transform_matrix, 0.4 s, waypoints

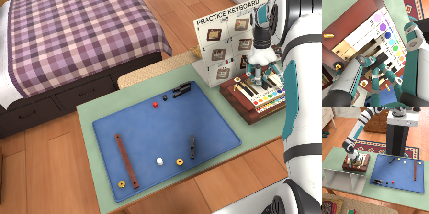R 583 -344 89, -27 2 -96, -4 100 4, 10, tips 0 -13 148, 97 -32 140, 7 10 147, -8 11 146, -96 -32 141. Base. Camera 46 195 826, 63 -14 -77, -36 -92 -13
matrix: -0.962 -0.039 -0.271 0.583 -0.047 0.999 0.024 -0.344 0.270 0.036 -0.962 0.089; gripper: 0.010; thumb: 0.000 -0.013 0.148; index: 0.097 -0.032 0.140; middle: 0.007 0.010 0.147; ring: -0.008 0.011 0.146; little: -0.096 -0.032 0.141
base: 0.000 0.000 0.000

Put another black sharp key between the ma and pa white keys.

matrix: -0.956 -0.037 -0.292 0.583 -0.048 0.998 0.031 -0.342 0.291 0.044 -0.956 0.085; gripper: 0.012; thumb: 0.000 -0.014 0.147; middle: 0.008 0.012 0.147; ring: -0.009 0.012 0.146; little: -0.097 -0.032 0.141
